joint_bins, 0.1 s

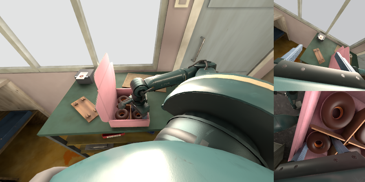R joints 51 72 -70 138 -110 87 -20, 285 -256 23, -1 0 -100, 100 -9 -1, 80. L joints 97 48 -44 117 -97 87 47, 453 140 450, 70 -45 -55, -44 -88 16, 110. Torso joints 386. Base. Head -44 44. Camera 89 -57 478, 52 -50 -69, -69 -73 0

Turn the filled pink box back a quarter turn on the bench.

132 129 131 130 134 132 128 185 129 126 126 125 129 130 124 255 128 128 128 128 128 128
